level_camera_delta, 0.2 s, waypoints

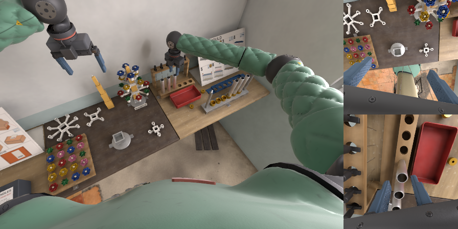R 17 655 716, 0 100 0, 77 0 -64, 40. L -309 375 420, 0 100 0, 99 0 12, 110. Base. Camera 839, 0 85 52, 100 0 0

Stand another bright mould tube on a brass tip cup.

R504500499500500500500 L500500500 B500500500
